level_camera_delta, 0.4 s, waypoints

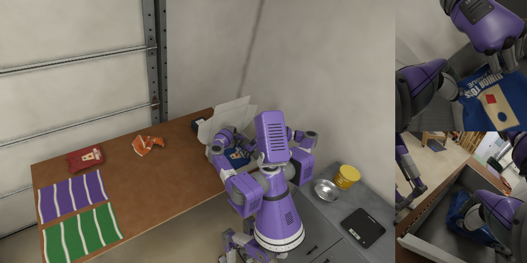R 480 1318 1106, 0 100 0, -86 0 -51, 2, tips 16 42 123, 22 59 126, 5 59 126, -13 54 122. L 414 1318 1205, 0 100 0, -86 0 -51, 2, tips 15 -43 121, 16 -60 125, 4 -59 125, -13 -55 122. Base. Camera 1390, 5 70 71, 100 -8 0

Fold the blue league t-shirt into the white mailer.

R507512504500500500498t504533482i498475488m500487494r500498499 L507511504500500500498t505471484i504523490m501510496r500500500 B500500500
